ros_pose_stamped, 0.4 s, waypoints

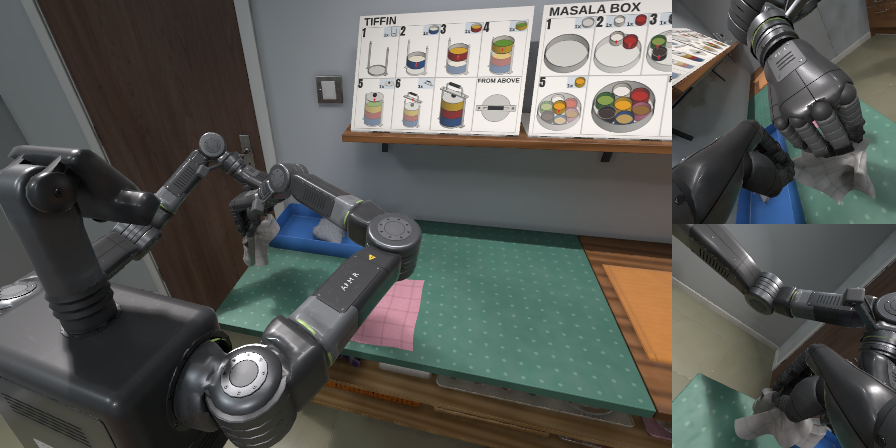R 481 88 997, 0 25 -97, 3 97 25, 0, tips 16 33 124, 22 46 124, 4 46 125, -12 47 122, -28 49 110. L 580 81 998, 1 -10 -99, -11 99 -10, 0, tips 15 -36 123, 20 -45 124, 4 -45 124, -13 -47 122, -28 -49 109. Base. Camera -145 -432 1509, 77 32 -55, 34 -94 -7
right_pose: {position: {x: 0.4807, y: 0.0881, z: 0.9975}, orientation: {x: -0.013, y: -0.992, z: -0.126, w: 0.000}}
right_gripper: {position: 0.0000}
right_thumb: {thumb_x: 0.0165, thumb_y: 0.0329, thumb_z: 0.1238}
right_index: {index_x: 0.0220, index_y: 0.0460, index_z: 0.1242}
right_middle: {middle_x: 0.0042, middle_y: 0.0455, middle_z: 0.1249}
right_ring: {ring_x: -0.0124, ring_y: 0.0472, ring_z: 0.1219}
right_little: {little_x: -0.0279, little_y: 0.0487, little_z: 0.1096}
left_pose: {position: {x: 0.5805, y: 0.0812, z: 0.9984}, orientation: {x: -0.053, y: 0.997, z: -0.050, w: 0.002}}
left_gripper: {position: 0.0000}
left_thumb: {thumb_x: 0.0154, thumb_y: -0.0361, thumb_z: 0.1230}
left_index: {index_x: 0.0197, index_y: -0.0447, index_z: 0.1236}
left_middle: {middle_x: 0.0043, middle_y: -0.0447, middle_z: 0.1244}
left_ring: {ring_x: -0.0127, ring_y: -0.0469, ring_z: 0.1218}
left_little: {little_x: -0.0278, little_y: -0.0492, little_z: 0.1095}
base: {forward: 0.0000, left: 0.0000, turn_left: 0.000}

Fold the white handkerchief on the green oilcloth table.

right_pose: {position: {x: 0.4789, y: 0.0744, z: 0.9579}, orientation: {x: -0.013, y: -0.992, z: -0.128, w: 0.000}}
right_thumb: {thumb_x: 0.0163, thumb_y: 0.0482, thumb_z: 0.1188}
right_index: {index_x: 0.0193, index_y: 0.0362, index_z: 0.1199}
right_middle: {middle_x: 0.0041, middle_y: 0.0423, middle_z: 0.1229}
right_little: {little_x: -0.0278, little_y: 0.0495, little_z: 0.1095}
left_pose: {position: {x: 0.5795, y: 0.0668, z: 0.9581}, orientation: {x: -0.053, y: 0.997, z: -0.049, w: 0.005}}
left_thumb: {thumb_x: 0.0167, thumb_y: -0.0490, thumb_z: 0.1188}
left_index: {index_x: 0.0191, index_y: -0.0359, index_z: 0.1200}
left_middle: {middle_x: 0.0042, middle_y: -0.0418, middle_z: 0.1222}
left_ring: {ring_x: -0.0127, ring_y: -0.0468, ring_z: 0.1218}
left_little: {little_x: -0.0277, little_y: -0.0499, little_z: 0.1094}
base: {forward: 0.0001, left: 0.0000, turn_left: 0.000}
